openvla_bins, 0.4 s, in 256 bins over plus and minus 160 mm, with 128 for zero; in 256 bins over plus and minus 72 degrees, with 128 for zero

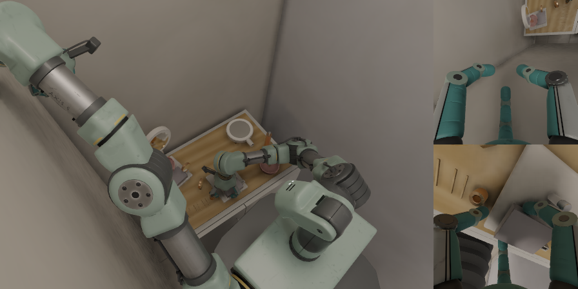R 32 195 1316, -1 55 84, 83 -46 32, 64, tips 0 -38 146, 38 15 146, -38 15 146. L -315 -128 659, -12 9 99, 84 54 5, 40, tips 0 28 147, 24 -14 146, -24 -14 147. Base. Camera 1265, -2 -52 -86

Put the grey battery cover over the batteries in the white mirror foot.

128 127 127 126 124 131 115 128 125 129 131 130 129 124 128 129 128 128 128 128 128 128 72 128 128 128 128 128 128 128 128 128 128 128 128
